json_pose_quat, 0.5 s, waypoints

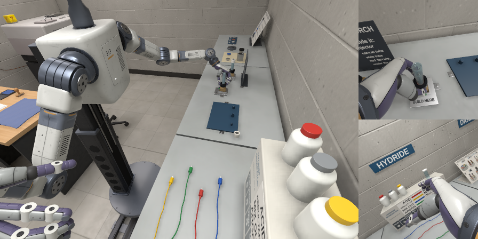R 262 -539 1272, 82 45 -35, 54 -82 21, 96, tips 15 -12 123, 21 106 124, 4 106 125, -13 107 122, -28 104 102. L 639 430 919, 0 -50 -87, -100 -1 0, 35, tips 15 -18 124, 24 -68 126, 6 -68 125, -10 -43 56, -22 -42 51. Base. Camera 464 -655 1513, -11 75 -65, 99 9 -6
{"right": {"position": [0.262, -0.539, 1.272], "rotation": [0.078, -0.767, -0.292, -0.566], "gripper": 0.096, "thumb": [0.015, -0.012, 0.123], "index": [0.021, 0.106, 0.124], "middle": [0.004, 0.106, 0.125], "ring": [-0.013, 0.107, 0.122], "little": [-0.028, 0.104, 0.102]}, "left": {"position": [0.639, 0.430, 0.919], "rotation": [0.182, 0.685, -0.681, 0.182], "gripper": 0.035, "thumb": [0.015, -0.018, 0.124], "index": [0.024, -0.068, 0.126], "middle": [0.006, -0.068, 0.125], "ring": [-0.010, -0.043, 0.056], "little": [-0.022, -0.042, 0.051]}, "base": [0.000, 0.000, 0.000]}

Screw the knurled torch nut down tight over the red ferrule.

{"left": {"position": [0.638, 0.429, 0.919], "rotation": [0.194, 0.636, -0.727, 0.170], "gripper": 0.054, "thumb": [0.016, -0.011, 0.124], "index": [0.023, -0.081, 0.125], "middle": [0.007, -0.080, 0.125], "ring": [-0.010, -0.041, 0.060], "little": [-0.022, -0.041, 0.053]}}
